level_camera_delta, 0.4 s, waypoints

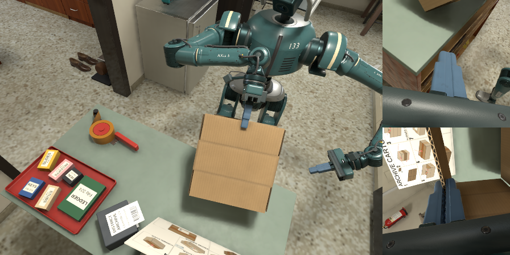R 202 551 455, -16 72 -68, 17 70 70, 2. L 522 773 414, -85 52 -3, -3 1 100, 0. Base. Camera 893, 4 79 62, 100 -6 0

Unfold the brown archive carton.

R464503478532498493498 L455452505500508499501 B500500500
